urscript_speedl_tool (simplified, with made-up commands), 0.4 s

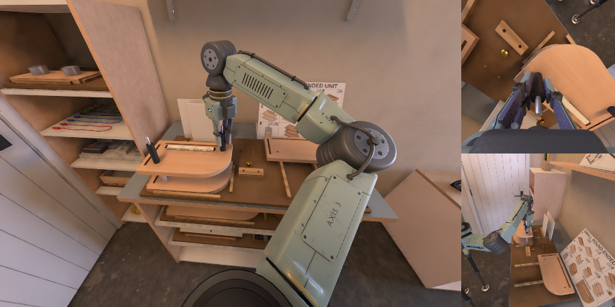R -29 307 443, 0 100 0, -76 -1 -65, 20. Base. Head 5 40. Camera 488, 0 64 77, 100 0 0

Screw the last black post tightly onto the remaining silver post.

speedl(in_tool([0.000, 0.000, 0.001, 0.00, 0.00, 0.26]), a=5)
rq_move(255)
set_base([0.000, 0.000, 0.000])
set_head([0.00, 0.00])
